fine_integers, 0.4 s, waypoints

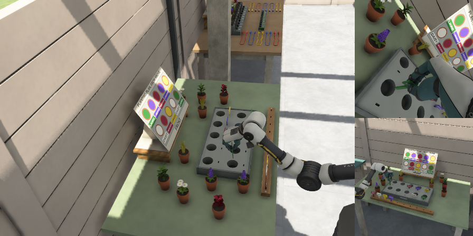R 647 -294 109, 4 -26 -97, 97 23 -2, 0, tips 15 38 124, 25 51 125, 6 53 125, -10 43 56, -22 42 50. Base. Camera 321 772 1161, 39 -69 -61, -90 -43 -9
64656,-29367,10919,18184,23033,-2599,0,1487,3836,12432,2477,5059,12509,614,5313,12485,-1033,4318,5596,-2203,4183,5048,0,0,0

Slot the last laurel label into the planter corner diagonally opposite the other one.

66973,-28788,10619,18360,22876,-2552,0,1887,6036,11532,2079,3947,12036,532,4336,11983,-1068,4265,5577,-2161,4185,5038,8,-13,1
